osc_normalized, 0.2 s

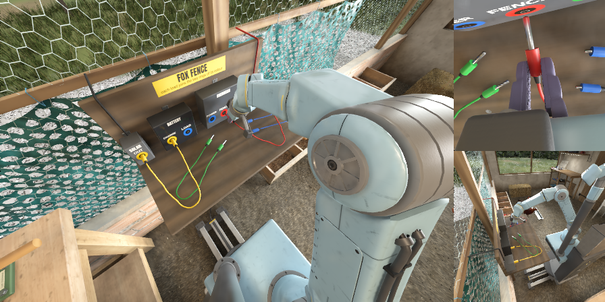R 253 573 71, 0 42 -91, 100 0 0, 12. Camera -18 240 507, 33 43 -84, 80 -60 0

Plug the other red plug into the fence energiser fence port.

[-0.001, 0.071, -0.002, 0.000, 0.000, 0.000, 0.99]
